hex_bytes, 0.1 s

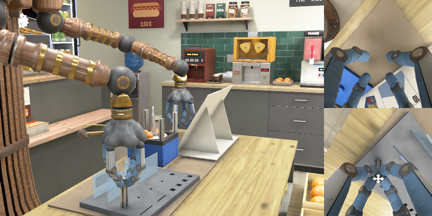R -111 384 966, 0 100 0, 49 0 87, 15, tips 0 -17 179, 18 0 179, 0 18 179, -17 0 178. L 91 406 1795, 0 100 0, 41 0 91, 54, tips 0 36 179, 37 0 179, 0 -37 179, -36 0 179. Base. Camera 493, 0 18 98, 100 1 0

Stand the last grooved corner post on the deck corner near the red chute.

800800800800800800FFF80084C7CD79A8007B880079A7B88698007B6800800800800800800B98800800800800800800800800800800800800800800800
